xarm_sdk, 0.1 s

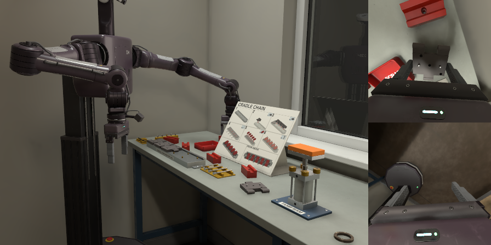R 283 -369 138, -1 0 -100, 7 -100 0, 110. L 567 446 55, 0 0 -100, 98 19 0, 84. Base. Camera 850 -1461 471, -28 95 -17, 96 28 0
right.set_servo_cartesian([283.5, -369.0, 138.3, -180.0, 0.5, 4.1])
right.set_gripper_position(850)
left.set_servo_cartesian([566.8, 445.6, 54.6, -180.0, -0.2, 100.8])
left.set_gripper_position(646)
base.move(0.0, 0.0, 0.0)

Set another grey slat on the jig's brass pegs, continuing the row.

right.set_servo_cartesian([283.3, -369.2, 138.1, -180.0, 0.5, 4.1])
left.set_servo_cartesian([540.0, 457.2, 74.2, -179.9, -0.3, 99.6])
left.set_gripper_position(570)
base.move(0.0, -0.1, 0.0)
